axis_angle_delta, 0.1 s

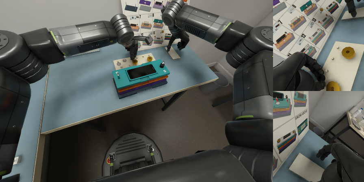R 632 -370 38, 1 -1 -100, 12 -99 1, 65, tips 15 7 124, 23 87 125, 6 87 125, -10 40 66, -22 39 60. L 619 -103 21, 0 0 -100, -90 44 0, 13, tips 15 -32 125, 24 -59 126, 6 -59 126, -10 -41 58, -22 -41 53. Base. Camera 180 -18 400, 47 -13 -87, -20 -98 4

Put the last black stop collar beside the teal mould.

right position: 0.2 0.1 -0.9; rotation: 0.03 -0.25 0.97 0.1; gripper: 6.5; thumb: 0.0 0.0 0.0; index: 0.0 0.0 0.0; middle: 0.0 0.0 0.0; ring: 0.0 0.0 0.0; little: 0.0 0.1 0.0
left position: 0.0 0.0 0.5; rotation: 0.87 0.48 0.07 0.1; gripper: 0.0; thumb: 0.1 -0.9 -0.2; index: -0.1 0.5 -0.2; middle: -0.1 0.4 -0.1; ring: 0.0 0.1 0.0; little: 0.1 0.1 0.1
base: 0.0 0.0 0.0
